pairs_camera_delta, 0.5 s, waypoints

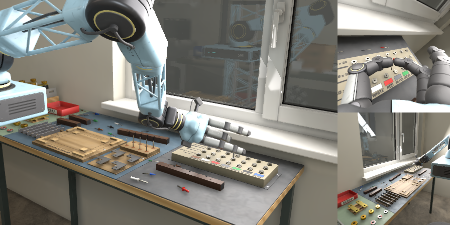R 189 96 1179, 86 36 37, 41 -7 -91, 0, tips 0 -14 157, 30 95 175, 0 9 160, -30 95 176. Camera 509, 2 -96 -27

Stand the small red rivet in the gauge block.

position x=+3 y=+22 z=+1 rotation rx=+17.2 ry=+13.8 rz=+0.4 grip=+1 thumb thumb_x=+0 thumb_y=+4 thumb_z=-2 middle middle_x=+0 middle_y=-7 middle_z=-4
